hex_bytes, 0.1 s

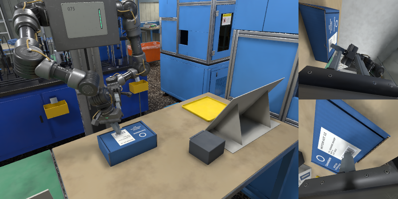R -173 545 799, 29 95 10, -93 25 28, 0. L -180 464 924, 27 6 -96, 1 -100 -6, 40. Base. Camera 633, -2 43 90, 100 4 0

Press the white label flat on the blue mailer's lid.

7F97FC7417F5806801A2E800800800800800800A2C800800800
